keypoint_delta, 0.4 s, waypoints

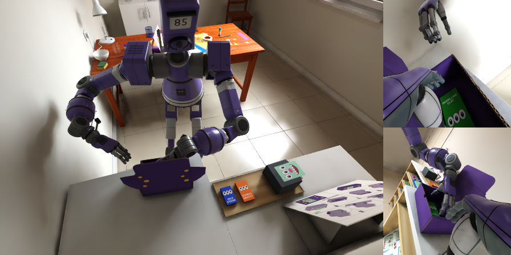R -337 731 474, 31 94 -14, 86 -34 -39, 77, tips 15 1 124, 21 93 125, 4 93 125, -13 94 122. L -129 791 423, 0 100 0, 98 0 18, 96, tips 16 23 117, 21 -116 118, 4 -116 120, -12 -117 116. Base. Camera 1644, -1 75 67, 100 1 0

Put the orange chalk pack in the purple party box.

R500500500504499498496502502t500501500i500499500m500500500r500500500 L548441508499500500499500500t500500500i500499499m500501500r500500500 B500500500
